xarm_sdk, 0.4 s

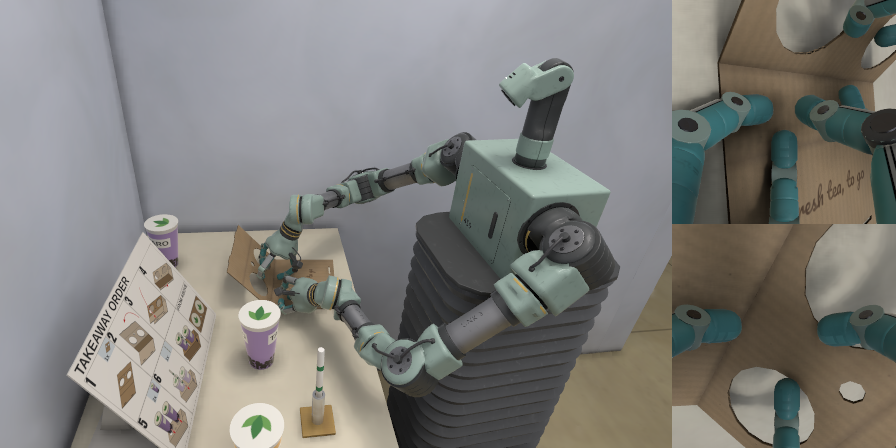R 540 -321 839, 41 -7 -91, 90 -15 41, 51, tips 0 -37 139, 28 15 138, -26 18 137. L 499 -228 822, 42 -71 -57, 28 -49 82, 18, tips 0 17 147, 15 -8 147, -15 -8 147. Base. Camera 631 763 1677, -22 -82 -52, -97 22 5
right.set_servo_cartesian([539.8, -320.7, 838.7, 155.5, 0.0, 80.3])
right.set_gripper_position(304)
right.move_thumb(0.0, -37.0, 139.3)
right.move_index(27.6, 15.1, 137.9)
right.move_middle(-26.4, 17.8, 137.4)
left.set_servo_cartesian([499.0, -228.0, 821.6, 124.4, -0.3, 30.6])
left.set_gripper_position(106)
left.move_thumb(0.0, 16.9, 146.7)
left.move_index(14.6, -8.3, 146.9)
left.move_middle(-14.7, -8.2, 146.9)
base.move(0.0, 0.0, 0.0)

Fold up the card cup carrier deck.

right.set_servo_cartesian([542.1, -318.8, 836.6, 157.3, -0.1, 80.5])
right.set_gripper_position(336)
right.move_thumb(0.0, -36.8, 139.3)
right.move_index(32.9, 18.8, 139.6)
right.move_middle(-30.2, 16.8, 138.2)
left.set_servo_cartesian([500.8, -225.4, 809.7, 125.2, -0.4, 30.8])
left.set_gripper_position(231)
left.move_thumb(0.0, 16.7, 146.6)
left.move_index(26.4, -21.5, 152.3)
left.move_middle(-20.9, -23.2, 150.6)
base.move(0.1, -0.2, 0.0)
